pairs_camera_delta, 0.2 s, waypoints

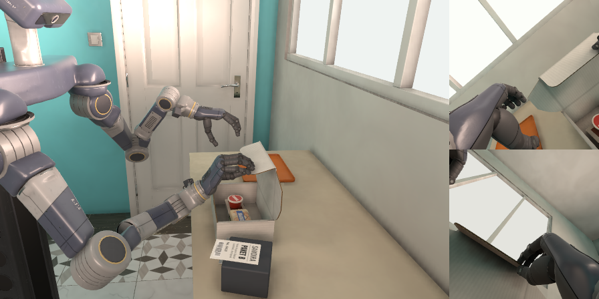R 69 50 949, 99 -3 12, 2 -93 -36, 0, tips 15 41 124, 21 55 126, 4 56 125, -13 56 122, -28 51 109. L 5 -41 1163, 46 83 31, -89 42 18, 69, tips 15 -5 125, 21 -88 126, 4 -89 125, -12 -89 122, -28 -91 109. Base. Camera 599, 2 -93 -36

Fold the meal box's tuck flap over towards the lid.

R: position x=+0 y=+0 z=+0 grip=+1 thumb thumb_x=+1 thumb_y=+14 thumb_z=-5 index index_x=-1 index_y=-9 index_z=-3 middle middle_x=+0 middle_y=-5 middle_z=-2 ring ring_x=+0 ring_y=-1 ring_z=+0 little little_x=+1 little_y=+0 little_z=+0 | L: position x=+0 y=+0 z=+0 thumb thumb_x=+0 thumb_y=+0 thumb_z=+0 index index_x=+0 index_y=+0 index_z=+0 middle middle_x=+0 middle_y=+0 middle_z=+1 ring ring_x=+0 ring_y=+0 ring_z=+0 little little_x=+0 little_y=+0 little_z=+0 | base forward=+0 left=+0 turn_left=+0.0
